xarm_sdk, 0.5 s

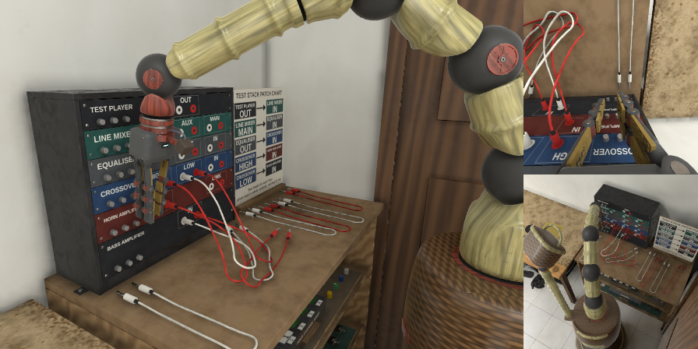R 757 66 187, 17 -7 -98, 36 93 -1, 25. Base. Camera 396 724 461, 18 -95 -27, -98 -18 0
arm.set_servo_cartesian([757.3, 65.9, 187.2, -179.5, 10.8, 159.2])
arm.set_gripper_position(158)
base.move(0.0, 0.0, 0.0)

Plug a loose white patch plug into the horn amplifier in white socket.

arm.set_servo_cartesian([767.4, 96.8, 93.7, -180.0, 11.0, 159.2])
base.move(0.1, 0.0, 0.0)
